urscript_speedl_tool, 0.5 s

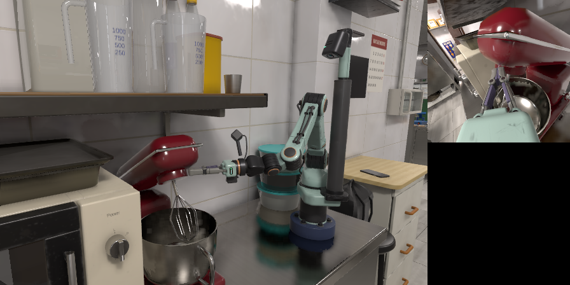R -48 192 680, -99 6 -13, -13 0 99, 0. Camera 526, 0 17 99, 100 0 0

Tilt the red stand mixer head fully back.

speedl(in_tool([0.080, 0.040, 0.023, -0.09, 0.07, 0.00]), a=5)
rq_move(255)
